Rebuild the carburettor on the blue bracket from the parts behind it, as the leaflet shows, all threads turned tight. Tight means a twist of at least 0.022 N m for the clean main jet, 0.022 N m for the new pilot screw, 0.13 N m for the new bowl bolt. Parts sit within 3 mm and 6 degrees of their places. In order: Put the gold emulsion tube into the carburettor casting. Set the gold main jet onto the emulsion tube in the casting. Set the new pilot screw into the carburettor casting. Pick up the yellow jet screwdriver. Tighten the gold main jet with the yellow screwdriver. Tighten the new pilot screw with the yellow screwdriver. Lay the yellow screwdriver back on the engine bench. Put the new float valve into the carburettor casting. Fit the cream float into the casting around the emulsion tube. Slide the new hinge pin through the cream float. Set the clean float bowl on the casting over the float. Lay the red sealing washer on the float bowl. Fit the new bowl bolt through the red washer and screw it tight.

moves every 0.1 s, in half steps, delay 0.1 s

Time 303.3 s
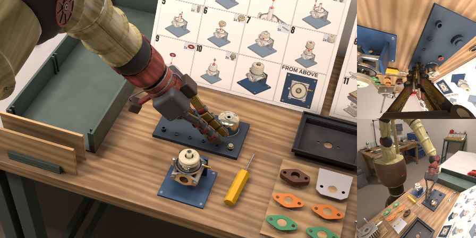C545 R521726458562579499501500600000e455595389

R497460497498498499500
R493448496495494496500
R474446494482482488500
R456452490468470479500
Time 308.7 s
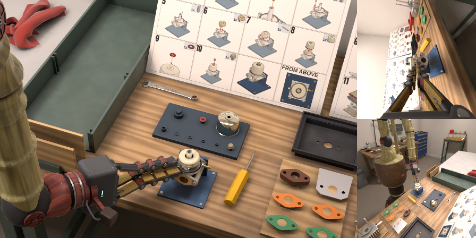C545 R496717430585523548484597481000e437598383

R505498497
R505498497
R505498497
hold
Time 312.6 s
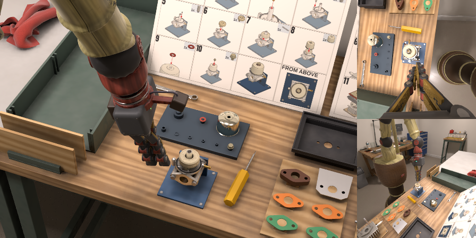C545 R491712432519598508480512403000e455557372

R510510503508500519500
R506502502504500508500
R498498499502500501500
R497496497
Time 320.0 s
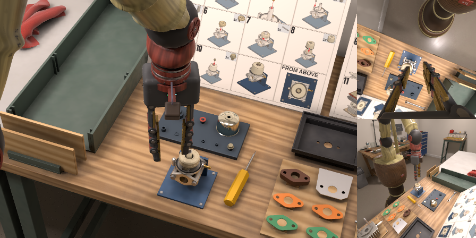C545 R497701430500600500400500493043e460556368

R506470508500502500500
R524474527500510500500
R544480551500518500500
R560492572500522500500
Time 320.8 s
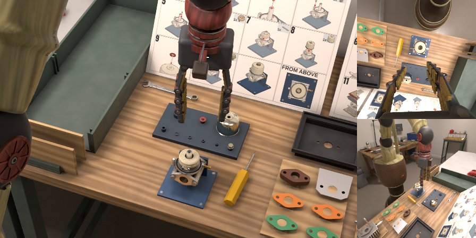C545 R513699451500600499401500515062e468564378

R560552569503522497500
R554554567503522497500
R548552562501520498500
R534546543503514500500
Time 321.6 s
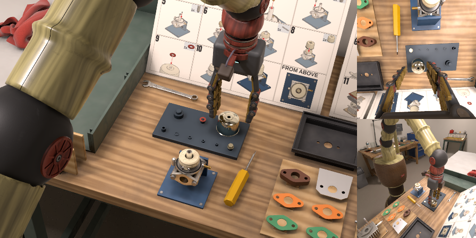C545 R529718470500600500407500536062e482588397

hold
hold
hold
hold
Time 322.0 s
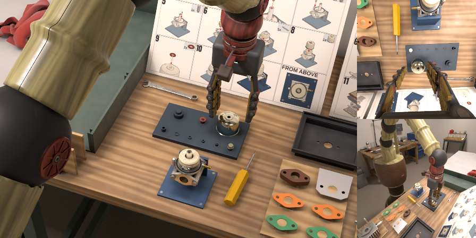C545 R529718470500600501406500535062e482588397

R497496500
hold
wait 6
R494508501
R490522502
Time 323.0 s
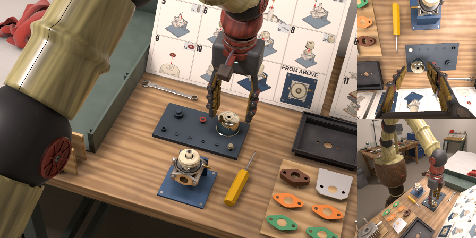C545 R529718470500600501406500535062e482588397

R490532502
R494528501
R497516497
R497504497500500500500
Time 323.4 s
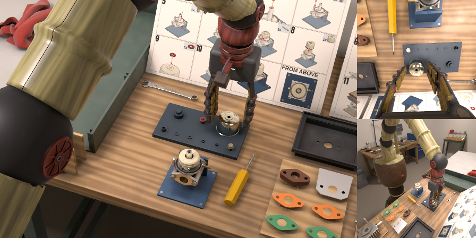C545 R528724471500600500406500535062e483591399

hold
hold
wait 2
R498496499500500500482
hold
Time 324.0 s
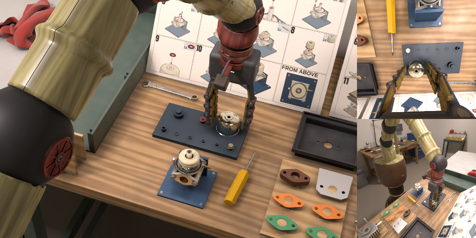C545 R528725471500600500406500535062e483592399

hold
hold
hold
hold
hold
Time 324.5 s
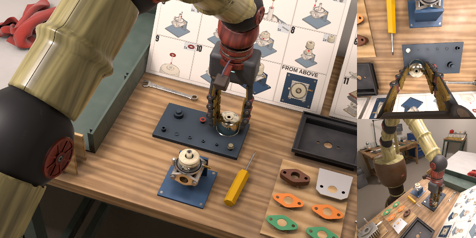C545 R528725471500600500407500535048e483592399

R497496497500500500494
hold
hold
hold
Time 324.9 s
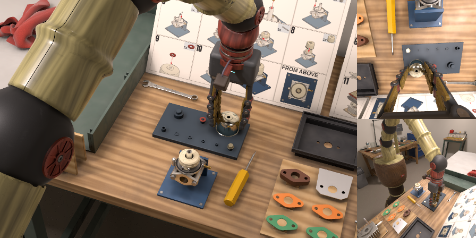C545 R528725471500600500407500535047e483592399

hold
R498472499
R495448496
R488430483
R476434463
R464436443
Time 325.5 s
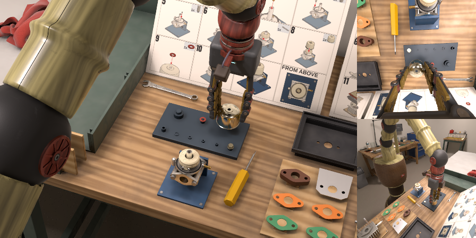C545 R528717470500600500406500535047e481587396

R454442424
R447444413
R445444412
R446446415497500500500
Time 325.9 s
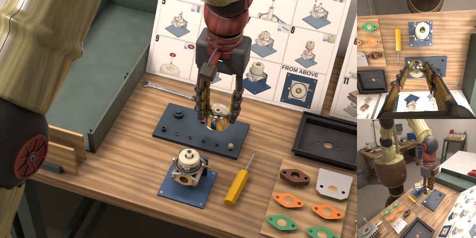C545 R519705456500600501406500535047e474572384

R447452416
R452482422
R461514434
R476536460
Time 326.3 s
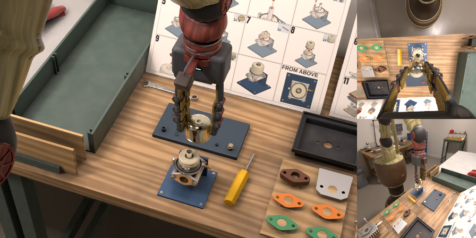C545 R509697439501600501406500535047e465560371

R490534484
R497522495
hold
hold
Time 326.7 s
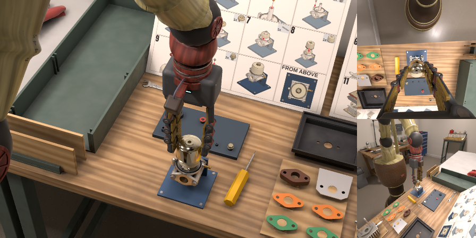C545 R506704434500600500407500535047e466560372

hold
hold
R500498500
hold
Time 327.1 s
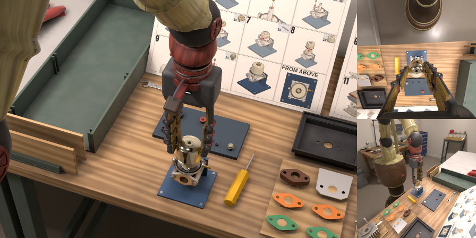C545 R506704434500600500407500535047e465560371

R500498500
hold
hold
hold
hold
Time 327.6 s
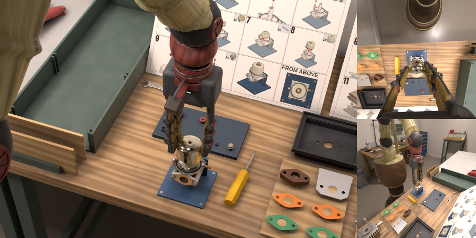C545 R506704434500600500407500535047e466560372

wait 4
R498496496
hold
hold
hold
R498496499
hold
hold
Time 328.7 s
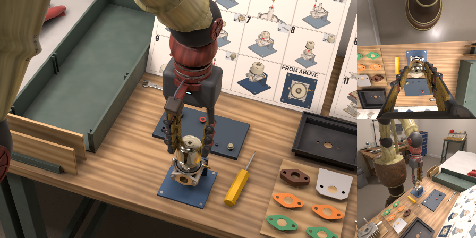C545 R506704434500600500407500535047e466560371

R498502499
R499508502
R499516502
R500518500
R497516497
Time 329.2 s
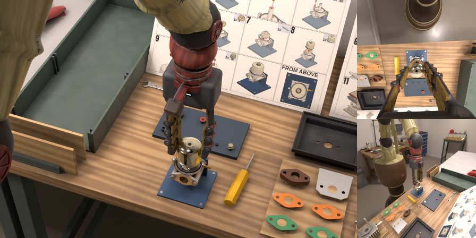C545 R506706434500600500407500536047e466561373

R498512496
R497508497
R498504499
R498502499
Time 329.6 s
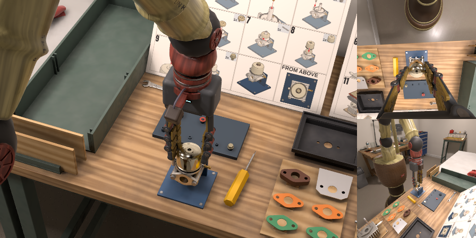C545 R506710434500600500407500535047e467563374

R498502499
hold
R498498499
hold
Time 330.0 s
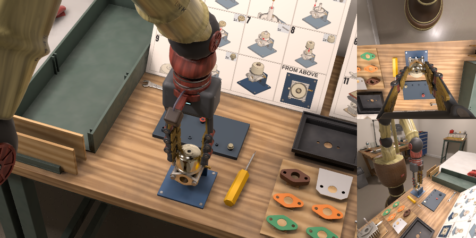C545 R506711434500600500407500535047e468563375

hold
R500498497500500500513
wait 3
R498496499
hold
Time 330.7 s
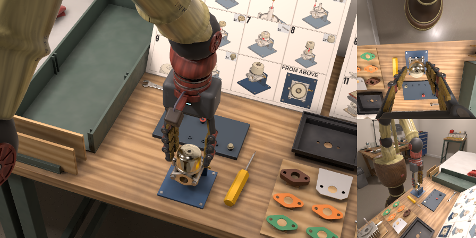C545 R506711434500600500407500536060e468563375

hold
hold
R498470499
R500444500500500500460
R501434511500500500460
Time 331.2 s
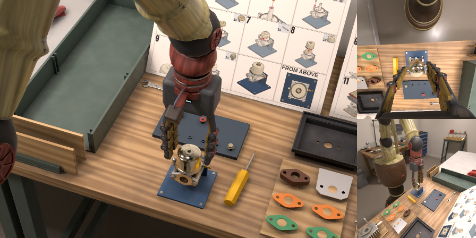C545 R506707434500600500407500535060e467563374

R502450520500500500460
R506472531
R506492533500500500462
R506506531
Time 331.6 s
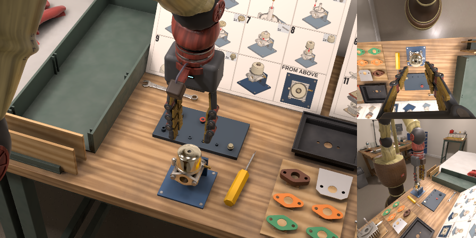C545 R507699439500600500406500535046e465560372

R506508528
R506506528
R505510532
R510526554
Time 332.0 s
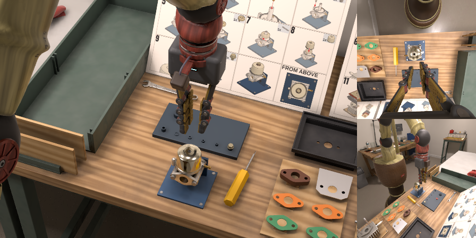C545 R509701446500600499407500535019e467563376

R516544578
R521556592
R519556593
R519554588
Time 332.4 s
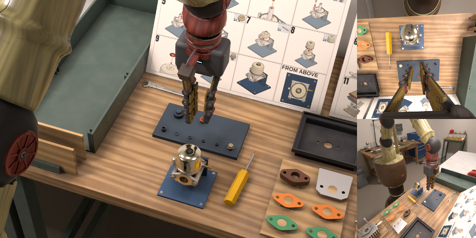C545 R512711462500600499407500535019e471574388

R515550579
R510546554
R504538529
R501522508
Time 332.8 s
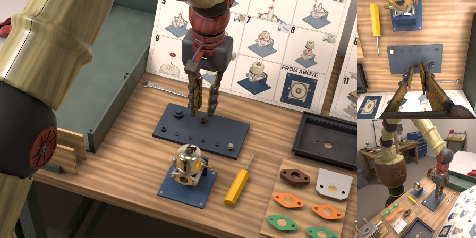C545 R515722476500600499406500535019e475588401

hold
hold
hold
hold
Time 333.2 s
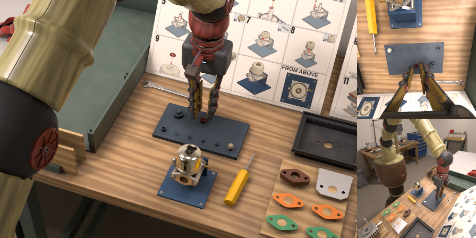C545 R515724477500600500406500535019e476591402

hold
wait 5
R500504500
R501512498
R500516497
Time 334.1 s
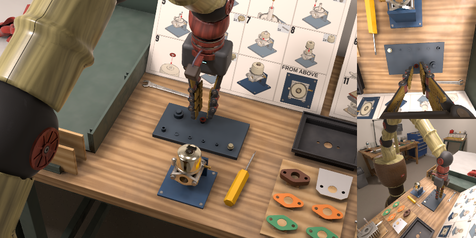C545 R515724477500600500406500535019e476591402

R500512497
hold
hold
R498496499
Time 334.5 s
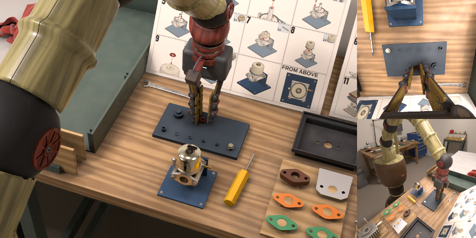C545 R515727477500600500406500535019e476593403

hold
R498498499500500500492
hold
hold
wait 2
